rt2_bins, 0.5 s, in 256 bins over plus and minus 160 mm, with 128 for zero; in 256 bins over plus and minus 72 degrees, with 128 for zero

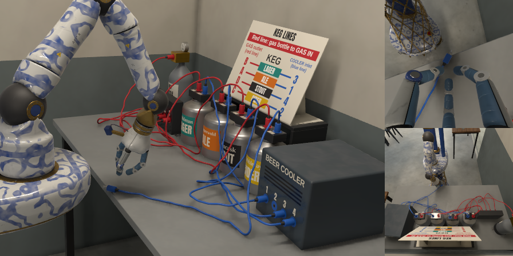R 360 114 842, -27 29 -92, 73 69 1, 22, tips 0 -19 146, 16 10 146, -17 9 147. Base. Camera -122 -1206 1478, 45 83 -33, 89 -46 6

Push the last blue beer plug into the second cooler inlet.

0 127 127 87 129 128 126 215 128 128 128 128 128 128 128 128 128 128 128 128
